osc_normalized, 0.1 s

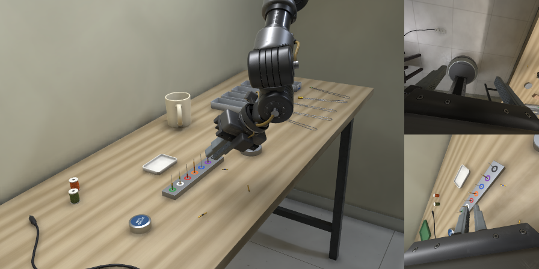R 525 -575 90, 17 -68 -71, -75 38 -55, 12. L 509 -54 366, 0 0 -100, 0 -100 0, 110. Camera 1218 -20 562, -69 -58 -43, -63 78 -5

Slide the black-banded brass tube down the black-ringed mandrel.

[0.112, 0.057, 0.013, 0.191, -0.159, -0.164, 0.78, 0.000, 0.000, 0.000, 0.000, 0.000, 0.000, -1.00]
